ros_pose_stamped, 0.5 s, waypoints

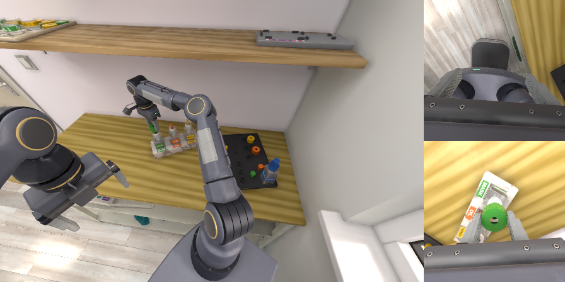R 613 -371 191, -1 0 -100, 100 4 -1, 42. L 308 -25 369, 0 0 -100, 0 -100 0, 110. Base. Head -54 47. Camera 20 -66 729, 40 -55 -74, -81 -59 0
right_pose: {position: {x: 0.6134, y: -0.3706, z: 0.1913}, orientation: {x: -0.694, y: -0.720, z: 0.001, w: 0.003}}
right_gripper: {position: 0.0417}
left_pose: {position: {x: 0.3080, y: -0.0252, z: 0.3687}, orientation: {x: -1.000, y: 0.000, z: 0.001, w: 0.001}}
left_gripper: {position: 0.1100}
base: {forward: 0.0000, left: 0.0000, turn_left: 0.000}
head: {pan: -0.941, tilt: 0.827}

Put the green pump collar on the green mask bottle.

right_pose: {position: {x: 0.6132, y: -0.3702, z: 0.1627}, orientation: {x: -0.694, y: -0.720, z: 0.001, w: 0.003}}
right_gripper: {position: 0.0368}
left_pose: {position: {x: 0.3079, y: -0.0252, z: 0.3686}, orientation: {x: -1.000, y: 0.000, z: 0.000, w: 0.000}}
base: {forward: -0.0001, left: -0.0002, turn_left: 0.000}
head: {pan: -0.939, tilt: 0.827}
